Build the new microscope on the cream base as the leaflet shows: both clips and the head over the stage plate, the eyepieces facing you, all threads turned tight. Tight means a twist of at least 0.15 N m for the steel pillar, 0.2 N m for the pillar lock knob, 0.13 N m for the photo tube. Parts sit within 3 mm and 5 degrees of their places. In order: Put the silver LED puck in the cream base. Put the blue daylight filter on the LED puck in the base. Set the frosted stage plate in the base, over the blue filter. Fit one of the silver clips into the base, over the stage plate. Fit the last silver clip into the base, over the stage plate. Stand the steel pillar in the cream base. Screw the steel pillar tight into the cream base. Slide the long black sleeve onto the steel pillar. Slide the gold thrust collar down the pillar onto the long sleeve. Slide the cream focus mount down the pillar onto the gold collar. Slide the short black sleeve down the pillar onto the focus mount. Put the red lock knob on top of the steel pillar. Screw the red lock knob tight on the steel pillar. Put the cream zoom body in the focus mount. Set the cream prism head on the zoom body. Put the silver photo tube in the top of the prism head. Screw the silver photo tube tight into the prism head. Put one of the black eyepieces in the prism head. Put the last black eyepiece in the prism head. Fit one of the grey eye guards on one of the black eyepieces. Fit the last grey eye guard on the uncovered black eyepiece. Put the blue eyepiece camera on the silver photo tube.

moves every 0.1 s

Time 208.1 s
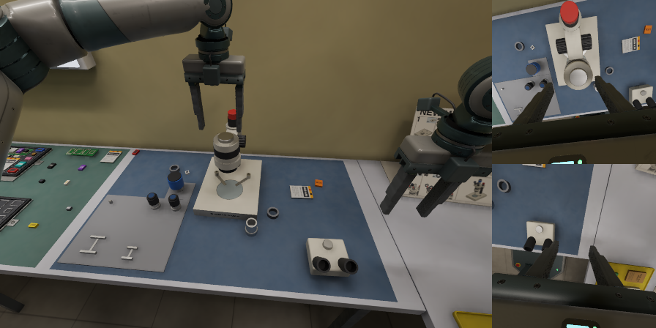C542 R583599320500600500600500494080e655527273 L482576370500600501600500491088e409522329

R437535493500498500540 L438471481e449491476
R438541493500498500523 L425490476499499500500e436503471
R441542493 L421501474499499500472e433511467
R452540493 L421511473e434519465
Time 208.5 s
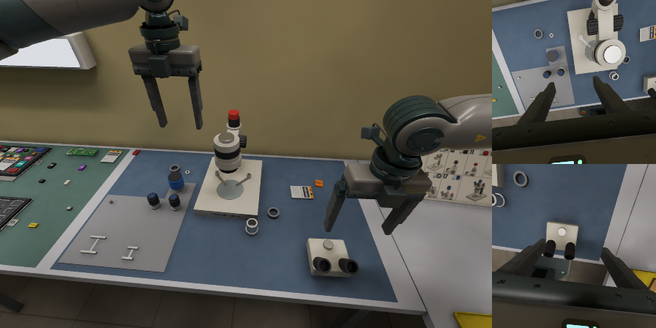C542 R562613317501600500600499496118e643526292 L457573362500600501600500492065e390520318

R465534494500499501500 L422517474e436522461
R481521496 L423521474
R492510498 L424523474500499501500
L425526474
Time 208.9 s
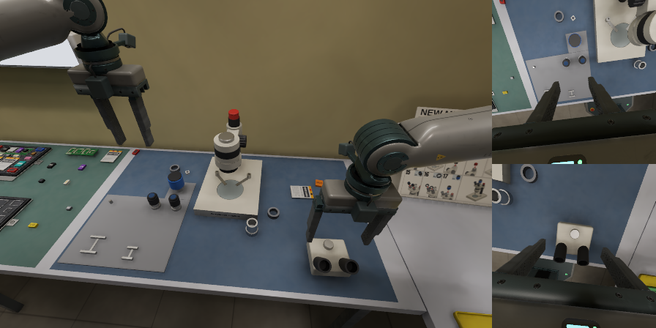C542 R555620316501600500600499497118e636530301 L430580353500600501600500493060e367529302

L427528475
L431529477e459527452
L438528480e466524455
L451526483e475520463
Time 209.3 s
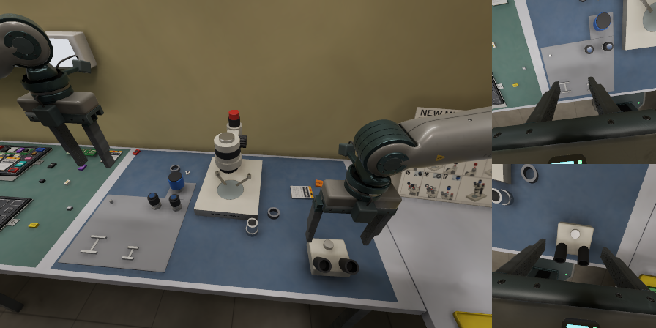C542 R555620316500600500600500497118e636530302 L407591345500600501600500493060e352539284

L464523487e483517473
L479514492
L491506497500499500500
L499500499
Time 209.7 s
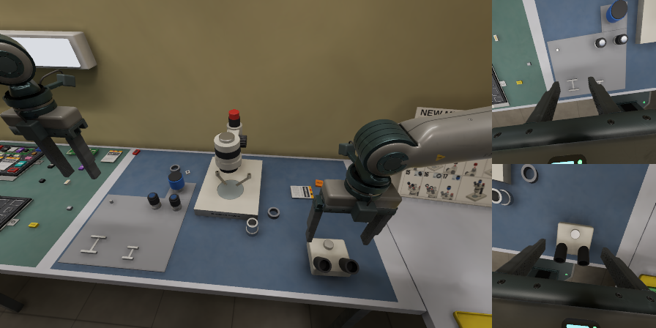C542 R556620316500600500600500497118e636530302 L399596342500600500600500493060e347544276

hold
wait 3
L502498499
L503498499
hold
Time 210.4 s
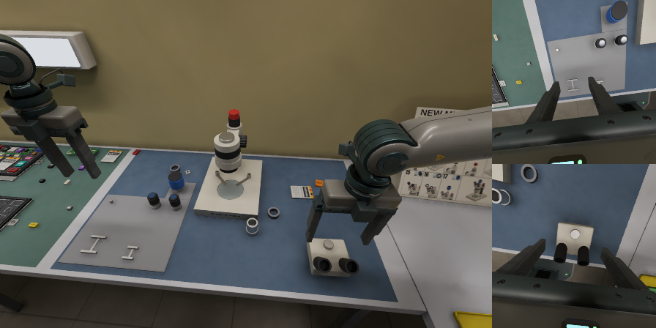C542 R555620316500600500600500497118e636530302 L400596342500600500600500494060e347544276

hold
hold
R500515499
R500531499
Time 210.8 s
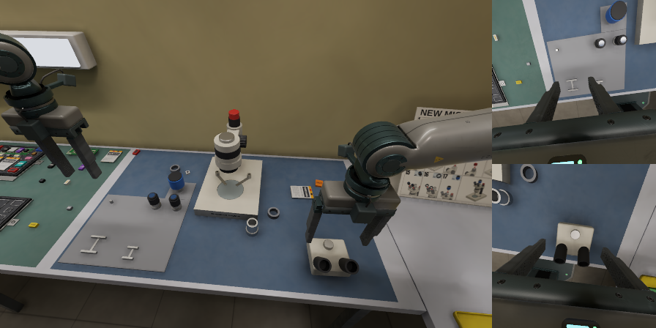C542 R555623316500600500600500497118e636531302 L400596342500600500600500494060e348543277

R501546499e496529512
R502548499
R501543499
R501535499
